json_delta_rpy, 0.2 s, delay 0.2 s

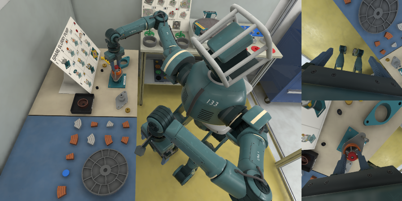R 238 -528 127, -1 0 -100, -99 -17 1, 34. L 413 55 247, 0 0 -100, 0 -100 0, 110. Base. Camera 627 235 889, -42 -45 -79, -79 61 8

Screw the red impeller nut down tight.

{"right": {"position": {"x": -0.1, "y": 0.1, "z": 0.4}, "rotation": {"roll": 0.0, "pitch": -0.1, "yaw": 1.7}, "grip": 0.00}}
